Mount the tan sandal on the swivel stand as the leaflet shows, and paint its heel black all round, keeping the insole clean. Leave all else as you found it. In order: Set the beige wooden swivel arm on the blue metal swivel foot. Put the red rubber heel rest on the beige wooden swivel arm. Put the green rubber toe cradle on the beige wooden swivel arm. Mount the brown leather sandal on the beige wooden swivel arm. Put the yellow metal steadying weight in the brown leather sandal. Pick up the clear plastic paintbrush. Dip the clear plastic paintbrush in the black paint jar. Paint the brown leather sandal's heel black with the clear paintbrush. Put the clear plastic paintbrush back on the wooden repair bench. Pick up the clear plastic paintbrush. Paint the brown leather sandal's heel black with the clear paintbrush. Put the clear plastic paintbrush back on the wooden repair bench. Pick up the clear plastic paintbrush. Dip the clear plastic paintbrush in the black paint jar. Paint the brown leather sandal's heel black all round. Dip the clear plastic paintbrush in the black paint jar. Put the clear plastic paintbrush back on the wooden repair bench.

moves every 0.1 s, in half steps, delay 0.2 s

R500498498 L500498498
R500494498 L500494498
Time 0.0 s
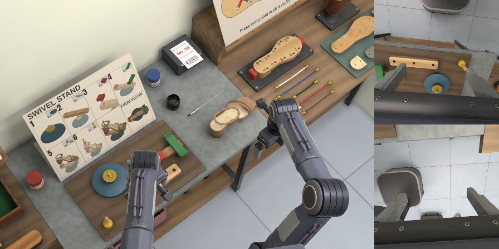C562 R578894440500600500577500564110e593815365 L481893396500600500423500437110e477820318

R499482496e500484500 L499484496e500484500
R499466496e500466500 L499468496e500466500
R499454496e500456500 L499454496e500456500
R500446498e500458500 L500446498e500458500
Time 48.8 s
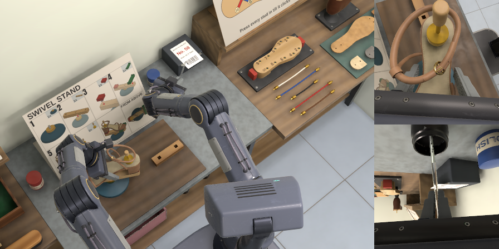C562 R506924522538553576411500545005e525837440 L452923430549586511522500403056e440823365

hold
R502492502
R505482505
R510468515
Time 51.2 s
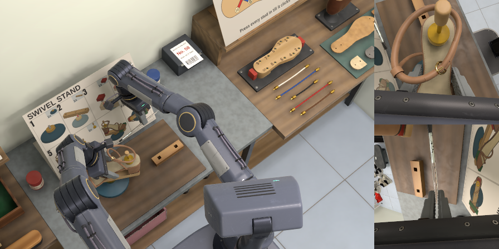C562 R474922474529592473438540567005e516854440 L452923430549586511522500403052e440822365

hold
hold
hold
hold
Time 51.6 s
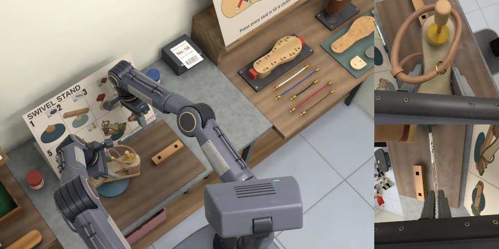C562 R474922473528592471438540568005e517854440 L452923430549587511522500403052e440822365

hold
hold
hold
hold
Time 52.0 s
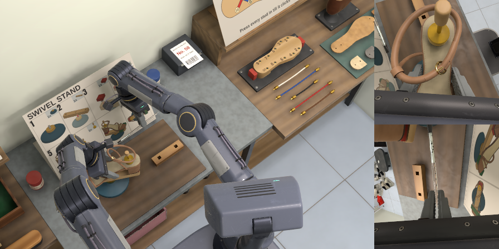C562 R474922473528592471438540568005e517854440 L452923430549587511522500403052e440823365

R504498489507498507500e529472516
R509498478514498512500
R512494470517500518500
R512496470517500518500
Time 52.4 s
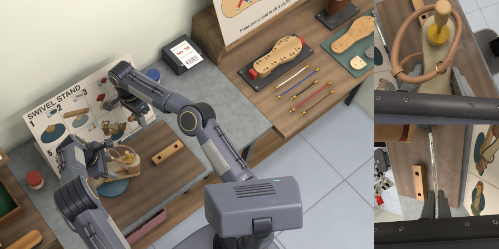C562 R474923472527592473437538568005e519852441 L452923430549586511522500403052e440823365

R510496472517498518500
R510496472517498518500
R510496470519498519500
R511498468524498523500
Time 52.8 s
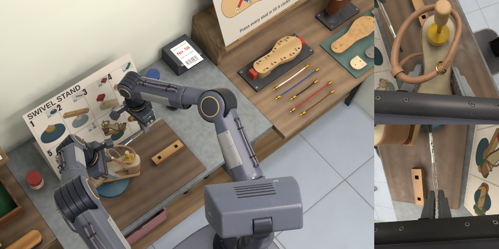C562 R476922467515598485433521571005e533836443 L452923430549587511522500403052e440823365

R517498467519498517500
R526496468
R523498480
R519500491
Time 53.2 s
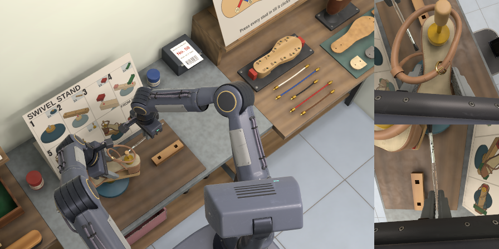C562 R478922460501600500430500572005e542823440 L452923430549587511522500403052e440823365

R518502497
R520502499
R520502501
R520502499
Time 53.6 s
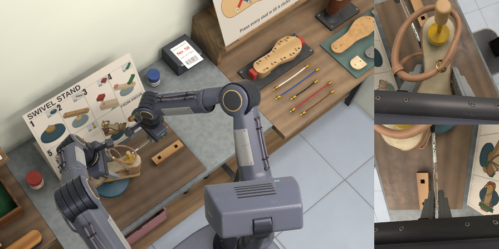C562 R482922458499600501432499573005e545820439 L452923430549586511521500402052e440823365

R525500490498504498500
R536500481500518498500
R546502459500542498500
R551502438498560498500
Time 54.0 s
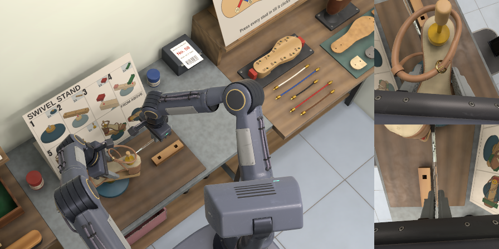C562 R486922459500600501433499575005e548819439 L452923430549586511521500402052e440823365

R526498472498534498500
R485492533498484498500
R474494540498468498500
R496496503500484500500
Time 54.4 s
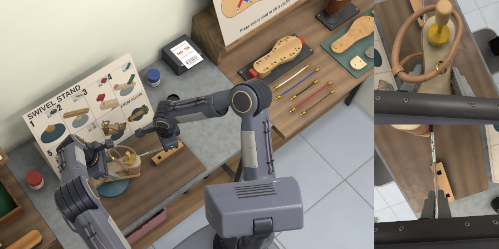C562 R494922451500600502461499592005e551812434 L452923430549586511521500402052e440823365

R517496467502506500500
R525498462500522500500
R524500456498532500500
R525500450498540498500
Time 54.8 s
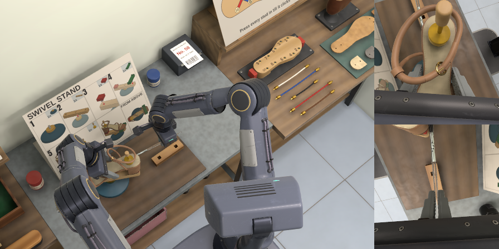C562 R492921454500600501451499587005e551814436 L452923430549586510521500402052e440823365

R524500442498544498500
R523500436498548498500
R516500431498552498500
R509500428498554498500
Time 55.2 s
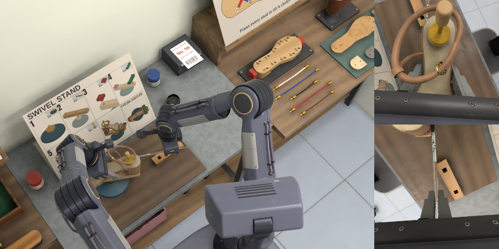C562 R496922445500600501479499598005e551809431 L452923430549586510521500402052e440823365

R501500425498556500500e480482473
R492500422498558500500e473482472
R484500421498558500500e463486469
R474500421498562500500
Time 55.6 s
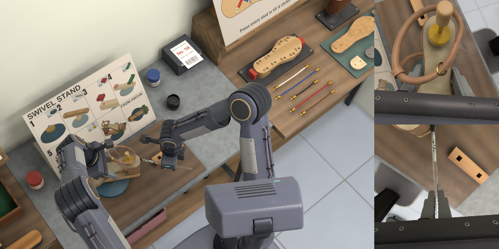C562 R498922432501600501522499598005e548803424 L452923430549586510521500402052e440823365

R460500423500564500500
R453500428500566500500
R476500445498544502500
R516498469498508502500
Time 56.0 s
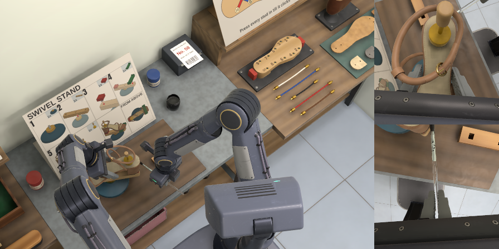C562 R493922417501600500564499577005e539800416 L452923430549587511522500402052e440823365

R522498485498472502500
R500498488500448500500
R479496509500434500500
R474496542500434500500
